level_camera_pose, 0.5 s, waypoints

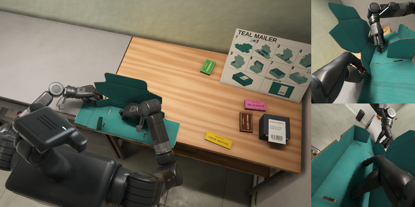R -161 1174 550, -1 100 5, -94 -3 34, 95, tips 16 -10 124, 24 99 126, 7 101 125, -10 42 60, -21 41 54. L -341 1158 647, 47 88 -7, -87 44 -22, 0, tips 15 -39 125, 20 -54 126, 4 -54 125, -10 -40 66, -22 -39 60. Base. Camera 1969, -3 88 48, 100 4 0
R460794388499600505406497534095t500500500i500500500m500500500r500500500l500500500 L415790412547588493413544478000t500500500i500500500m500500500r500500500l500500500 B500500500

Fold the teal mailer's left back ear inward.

R460797387500600504406499534080t499508502i500501500m499501502r500500499l500500499 L424788401543590507414543471002t500501500i503496500m500499501
